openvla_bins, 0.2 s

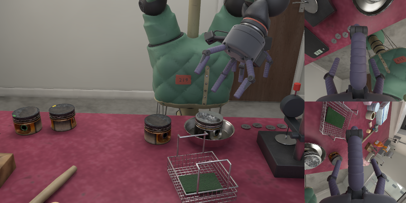R 143 -31 676, -55 84 -3, -13 -12 -98, 102. L 293 -77 924, -1 91 40, -100 -3 5, 102. Camera 475, 0 -91 -41

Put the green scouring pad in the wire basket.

done
